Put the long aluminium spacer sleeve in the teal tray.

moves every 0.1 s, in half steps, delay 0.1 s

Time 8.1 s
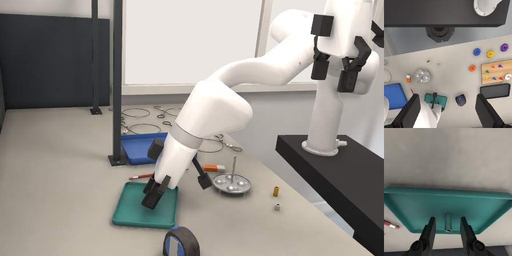C520 R482613436458591498505500400050e588527496 L568539427500600500518500402089e663485380

R500426500500500500531
R500416500
R500418500
R500430500
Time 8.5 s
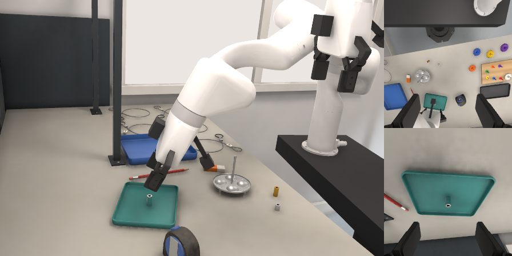C520 R482597436457590498505500400089e590520499 L568539427500600500518500402089e663485380

R500448500e507486505
R500468500
hold
hold
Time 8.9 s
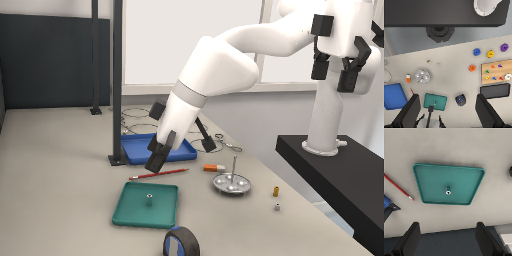C520 R482589436458591498505500400089e591518500 L568539427500600500518500402089e663485380

hold
hold
R500500500
hold
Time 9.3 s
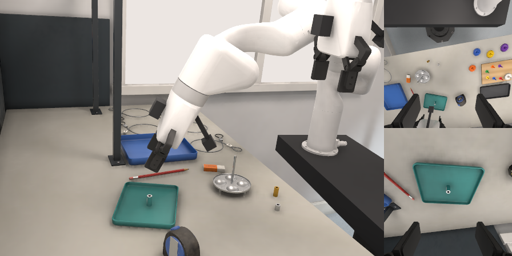C520 R482589436458591498505500400089e591518500 L568539427500600500518500402089e663485380

hold
hold
hold
hold
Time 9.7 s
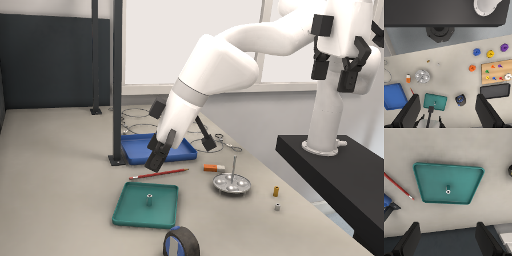C520 R482589436458591498505500400089e591518500 L568539427500600500518500402089e663485380

done
